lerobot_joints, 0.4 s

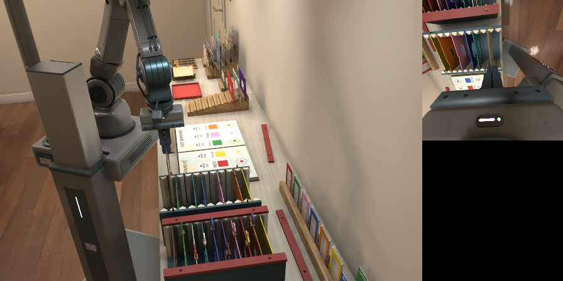R joints 81 19 -52 114 18 55 11, -181 -349 276, 0 0 -100, -46 89 0, 1. Torso joints 589. Base. Camera -981 -807 847, 79 32 -52, 34 -94 -5
{"j1.pos": 81.1, "j2.pos": 19.0, "j3.pos": -51.5, "j4.pos": 114.3, "j5.pos": 18.3, "j6.pos": 54.9, "j7.pos": 10.8, "grip.pos": 1, "t1.pos": 589.1, "forward.pos": 0.0, "left.pos": 0.0, "turn_left.pos": 0.0}

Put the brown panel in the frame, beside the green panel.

{"j1.pos": 84.8, "j2.pos": 21.5, "j3.pos": -50.3, "j4.pos": 115.6, "j5.pos": 20.9, "j6.pos": 52.0, "j7.pos": 6.5, "grip.pos": 0, "t1.pos": 589.1, "forward.pos": 0.0, "left.pos": 0.0, "turn_left.pos": 0.0}
